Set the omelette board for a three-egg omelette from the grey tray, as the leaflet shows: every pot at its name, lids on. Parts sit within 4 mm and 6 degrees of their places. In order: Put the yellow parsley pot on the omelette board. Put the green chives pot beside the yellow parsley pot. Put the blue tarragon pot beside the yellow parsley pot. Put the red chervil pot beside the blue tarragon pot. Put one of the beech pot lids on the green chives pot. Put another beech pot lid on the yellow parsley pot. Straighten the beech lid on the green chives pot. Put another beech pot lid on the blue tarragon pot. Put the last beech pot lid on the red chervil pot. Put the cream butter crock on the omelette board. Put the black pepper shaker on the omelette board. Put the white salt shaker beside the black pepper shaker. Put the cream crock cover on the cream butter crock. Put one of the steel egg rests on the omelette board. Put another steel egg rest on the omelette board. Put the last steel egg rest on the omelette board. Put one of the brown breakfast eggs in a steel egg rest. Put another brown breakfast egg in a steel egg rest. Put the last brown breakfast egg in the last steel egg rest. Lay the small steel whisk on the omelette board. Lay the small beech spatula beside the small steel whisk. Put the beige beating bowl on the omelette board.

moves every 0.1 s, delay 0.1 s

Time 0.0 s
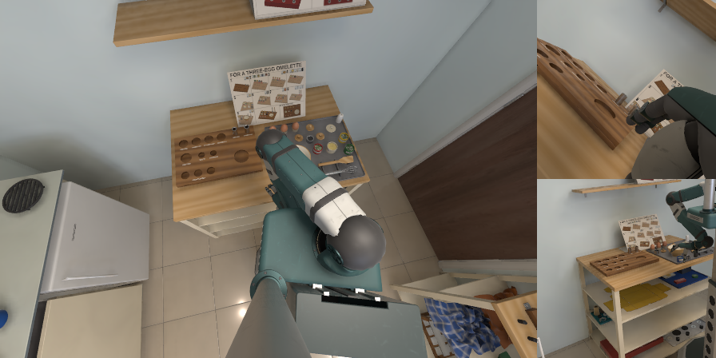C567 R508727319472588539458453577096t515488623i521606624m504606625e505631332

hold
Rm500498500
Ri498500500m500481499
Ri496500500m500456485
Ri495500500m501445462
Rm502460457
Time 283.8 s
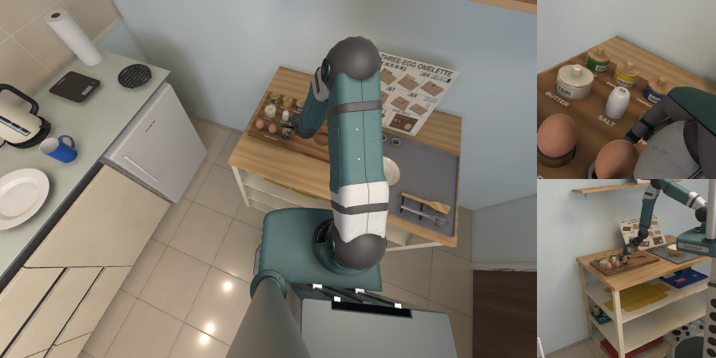C567 R525698396466594510531501595022t515519624i515569625m507545563e540567333

R500502501498499499500
R500502501498498498500
R500503501498498498500
R499504500
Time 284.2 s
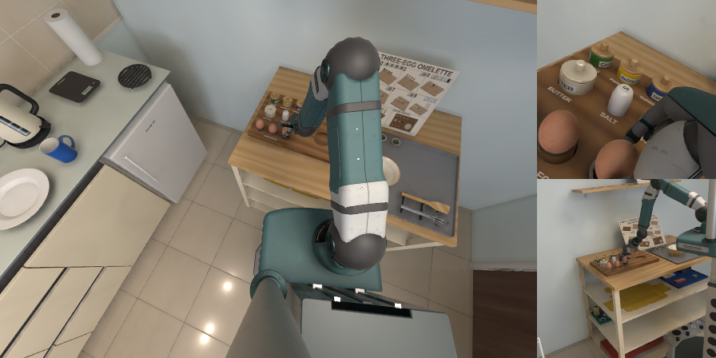C567 R524699396468595506529504596022t515519624i515569625m507545563e540567333

R500505500
R500505500499500500500
R500506500
R500505500
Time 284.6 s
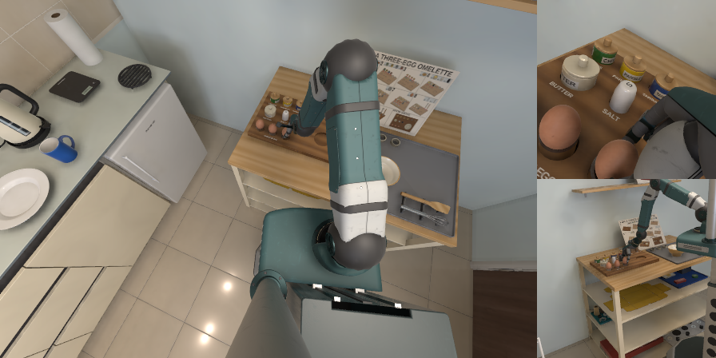C567 R524701396469595504528505596022t515519624i515569625m507545563e540569334

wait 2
Rt501507499i501493498
Rt500502500i500498500
Rt500498500i500502500
Rt500496500i500504500
R500501500t500494500i500509500m500500501
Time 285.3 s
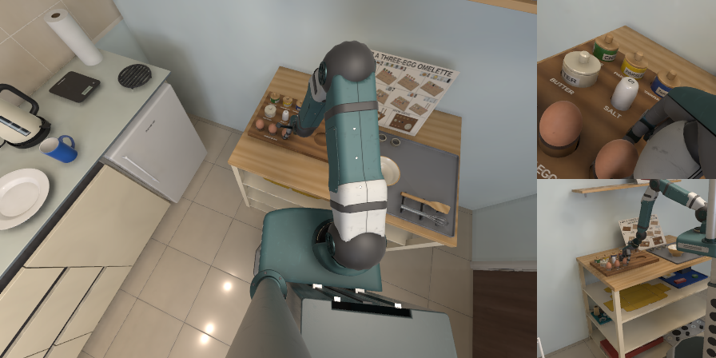C567 R524703396469595504528505596024t515518625i515570626m507545563e540570334

Rt500492500i500511500m500499505
Rt500497500i500507500m500500506
Rm500500506
Rm500500506
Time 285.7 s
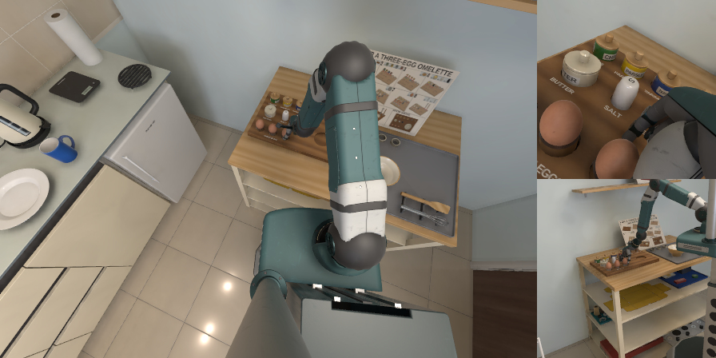C567 R524703396469595504528505596036t515511625i515581626m507544568e540570335

hold
hold
R500493500
R501486499m499500501
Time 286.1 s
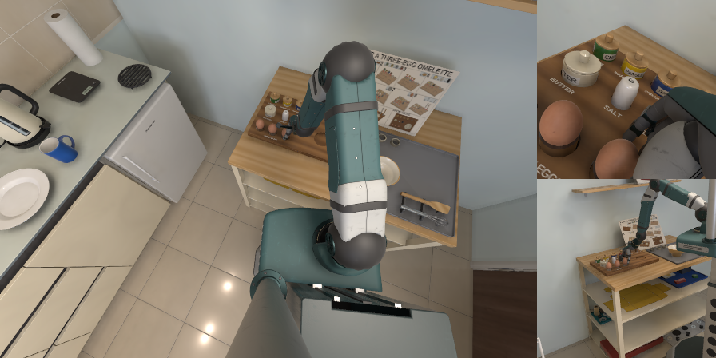C567 R524703396469595504528505596035t515512624i515581626m507544573e540570335

R505478496500501500500
R512473491500502500500
R524476482500505500500
R534483474500507500500
